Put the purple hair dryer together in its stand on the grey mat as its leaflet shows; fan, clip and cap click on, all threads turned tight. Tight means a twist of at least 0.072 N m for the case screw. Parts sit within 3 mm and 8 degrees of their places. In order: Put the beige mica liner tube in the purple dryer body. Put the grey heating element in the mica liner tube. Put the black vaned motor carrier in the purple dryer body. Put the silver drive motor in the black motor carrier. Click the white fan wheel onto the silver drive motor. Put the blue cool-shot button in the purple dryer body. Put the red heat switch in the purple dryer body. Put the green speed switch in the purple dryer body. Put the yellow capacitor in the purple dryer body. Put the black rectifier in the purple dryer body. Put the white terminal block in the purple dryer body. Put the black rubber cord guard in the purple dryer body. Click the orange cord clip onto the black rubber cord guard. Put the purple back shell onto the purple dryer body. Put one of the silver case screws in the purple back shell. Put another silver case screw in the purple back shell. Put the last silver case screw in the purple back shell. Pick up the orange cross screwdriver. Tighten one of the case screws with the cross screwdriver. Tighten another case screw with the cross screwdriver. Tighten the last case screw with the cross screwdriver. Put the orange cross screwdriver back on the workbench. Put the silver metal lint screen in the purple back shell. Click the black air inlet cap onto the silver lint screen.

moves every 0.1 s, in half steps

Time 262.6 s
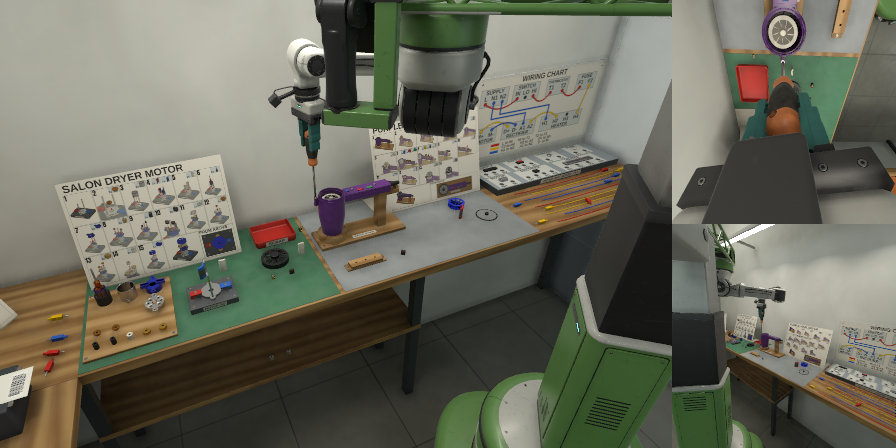C534 R477621521500600500558500419033e563571525

R504494496500406500500
R506498496500384500500e502498498
R506498498500380500500
R506498500500380500500
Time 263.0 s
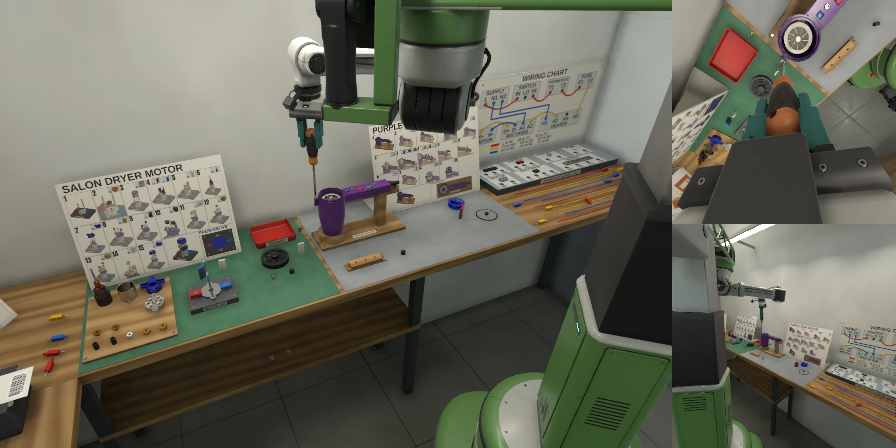C534 R478620520500600500598500482033e564571525

R504500502500380500500e504500500
R504498502502380500500
R504498502502380500500
R504498504500380500500e504496500
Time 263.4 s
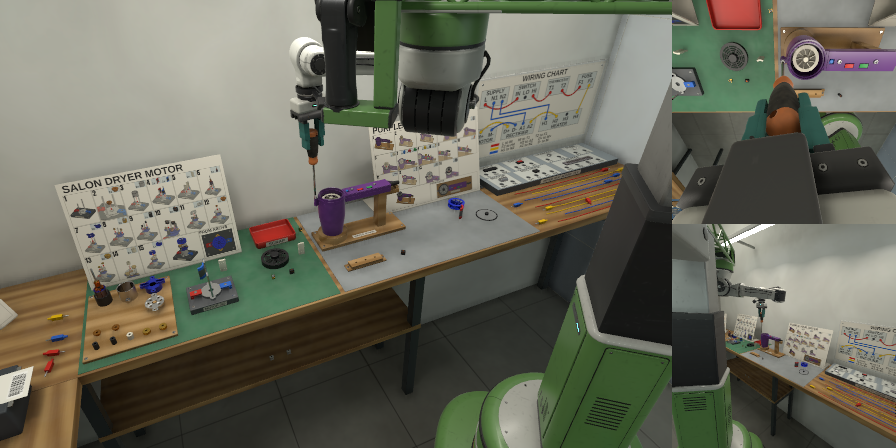C534 R479621521500600500577500564033e564572524

R504500506500380498500
R502498506500378500500e500494500
R500498504500378500500
R500500504500380500500
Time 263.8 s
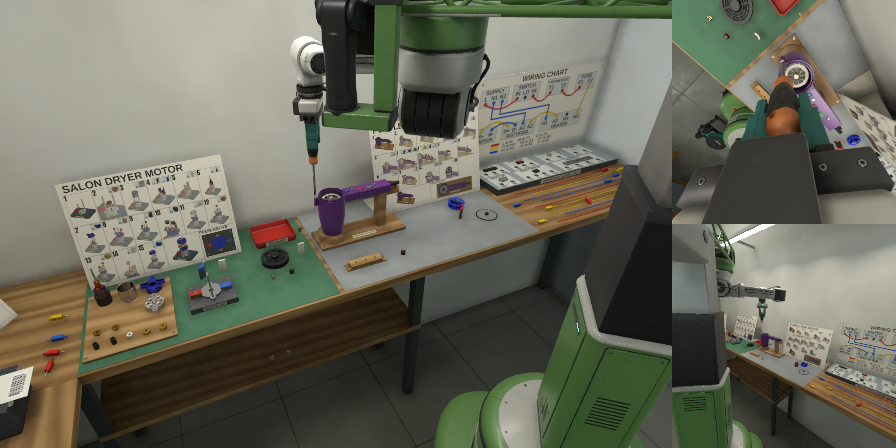C534 R479620522500600500500500600033e565571524

R498500504500380500500e500500500
R498500504500380500500
R496500504500380500500
R496500502500378500500e496498502
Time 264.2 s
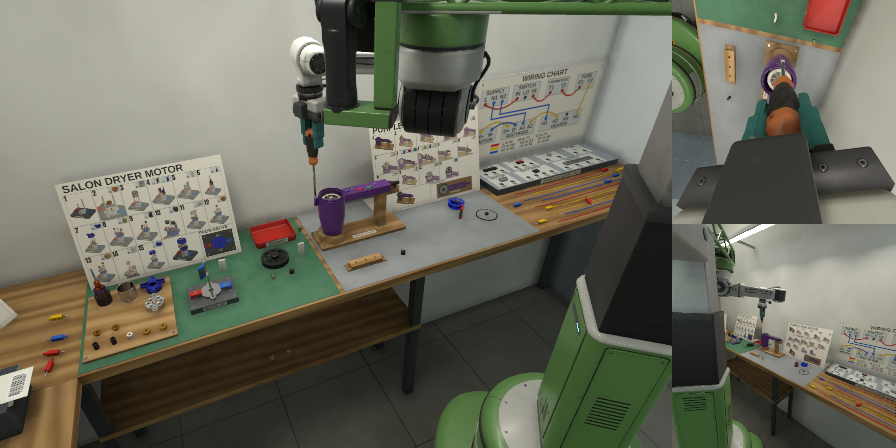C534 R479621523500600500423500564033e564571524

R494498502502378500500
R496498500500380500500e496496500
R494498500500380500500
R496500498500380502500
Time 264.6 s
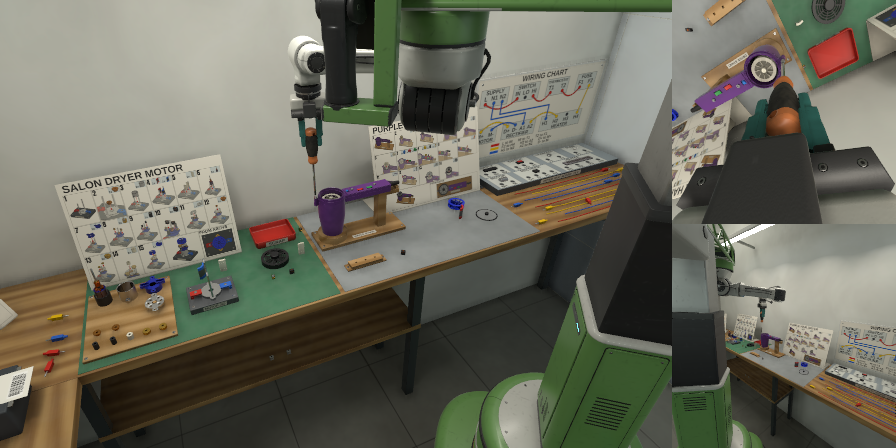C534 R478620523500600500402500482033e563570525

R496502496500388502500
R498502498500428500500
R500508498500480500500
R502508500500544500500e504500500
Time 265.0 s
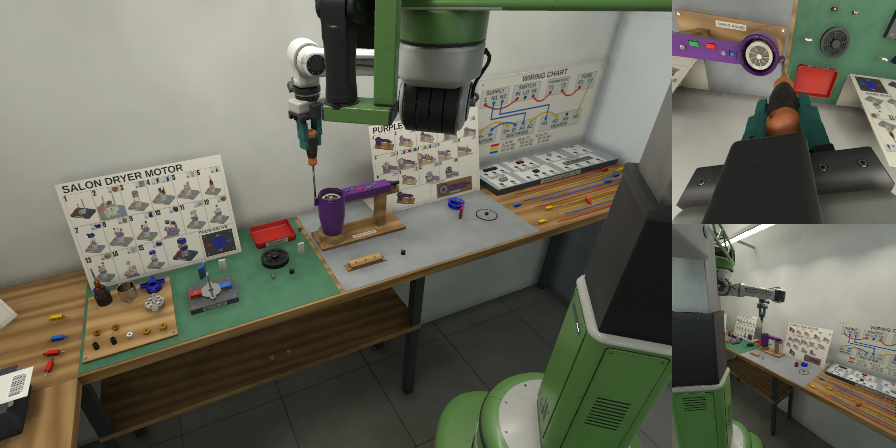C534 R477622523500600500424500435033e563572525

R504504502500592500500e504496500
R504502502500616500500
R504502502500622500500
R504502500500622500500e506506498
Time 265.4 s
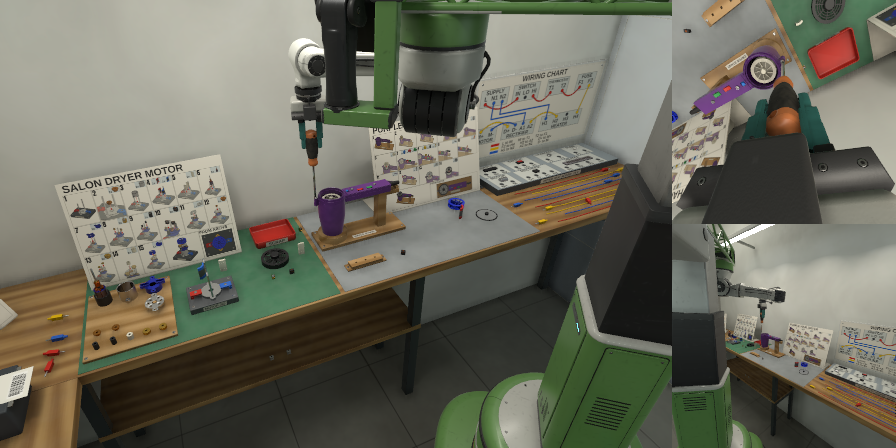C534 R478622523500600500400500504033e564572525

R506502498500622500500
R504502498500622500500e504502500
R504502496500622500500
R504502496500622500500
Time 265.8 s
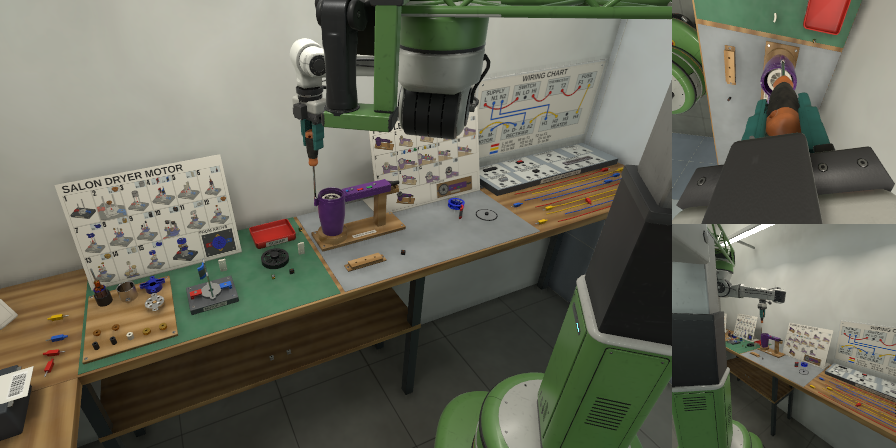C534 R479622523500600500440500580033e564573524

R502502494502620502500e502500498
R502502496500620502500
R500502496500622500500
R498502496500622500500e498506500
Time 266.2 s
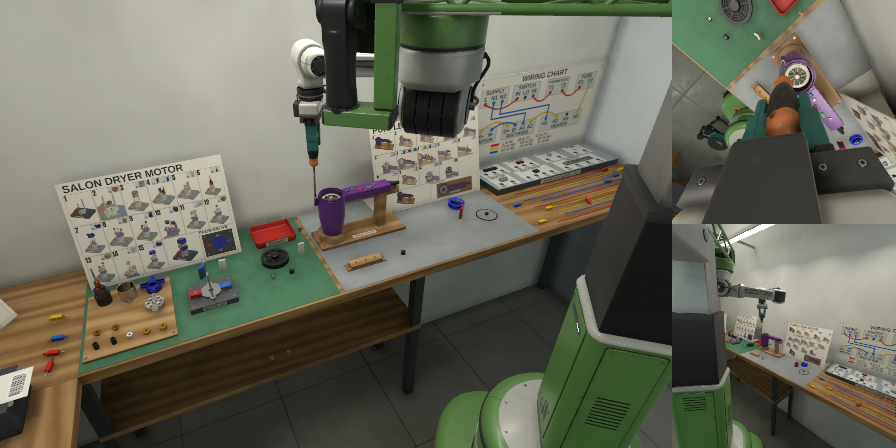C534 R479622522500600500523500597033e565573524

R498502496502620500500
R498502496502620500500e498504500
R496502498500622500500
R496502498500622500500e496504500
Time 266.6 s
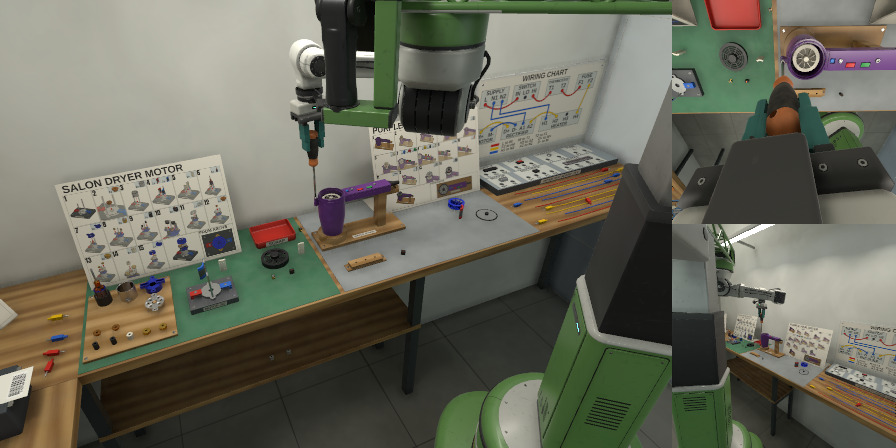C534 R479622521500600500590500544033e564574524

R496502498502620500500
R496502500502620500500e496498502
R494502502500620500500
R496502502500622500500
